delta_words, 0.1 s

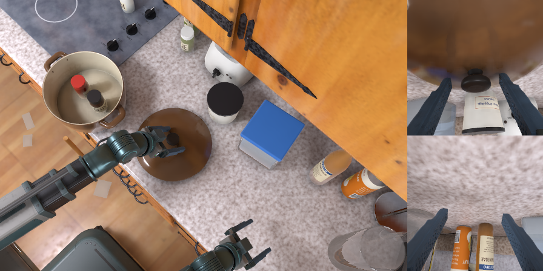R 182 1136 90, 61 71 36, -52 0 86, 80. L -60 1157 382, 50 79 35, -58 1 82, 70. Camera 1209, 3 95 32, 100 -3 0

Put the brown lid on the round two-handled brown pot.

R right 0 L right 0 tipaway 0 close 40
